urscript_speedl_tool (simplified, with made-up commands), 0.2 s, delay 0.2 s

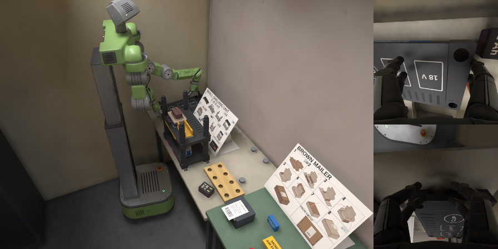R -251 1253 1707, 28 95 11, -37 0 93, 54, tips 19 -35 146, 18 35 146, -18 34 146, -18 -35 146. L 21 1230 1916, -16 99 -5, 92 17 35, 126, tips 19 72 147, 18 -72 146, -18 -72 147, -18 78 144. Base. Camera 2022, -2 62 78, 100 3 0

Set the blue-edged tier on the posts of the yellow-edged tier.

right: speedl(in_tool([0.000, 0.000, 0.000, 0.00, 0.00, 0.00]), a=5)
right: rq_move(145)
right: set_thumb([0.000, 0.000, 0.000])
right: set_index([0.000, 0.000, 0.000])
right: set_middle([0.000, 0.005, 0.003])
right: set_ring([0.000, 0.000, 0.000])
left: speedl(in_tool([-0.002, 0.001, 0.009, 0.00, 0.00, 0.00]), a=5)
left: rq_move(28)
left: set_thumb([0.000, 0.000, 0.000])
left: set_index([0.000, 0.000, 0.000])
left: set_middle([0.000, 0.000, 0.000])
left: set_ring([0.000, -0.007, 0.001])
set_base([0.000, 0.000, 0.00])
